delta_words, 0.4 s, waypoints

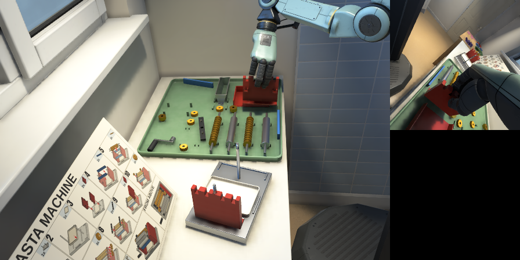R 161 595 1063, -21 98 4, -17 0 -98, 8, tips 20 41 148, 31 68 150, 7 68 150, -14 50 69. Base. Camera 720, -7 59 81, 99 11 0

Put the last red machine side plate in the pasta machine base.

R left 23 up 29 near 72 tipnear 1 cw 3 tipright 1 close 8t504534486i496481492m500484491r500501499 B500500500
